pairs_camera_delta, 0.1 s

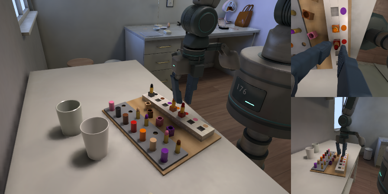R 137 8 645, -3 87 49, 96 -12 26, 20. Base. Camera 419, 3 -87 -50

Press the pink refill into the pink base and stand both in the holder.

position x=-4 y=-6 z=-13 rotation rx=-0.1 ry=+1.5 rz=+0.9 | base forward=+0 left=+0 turn_left=+0.0
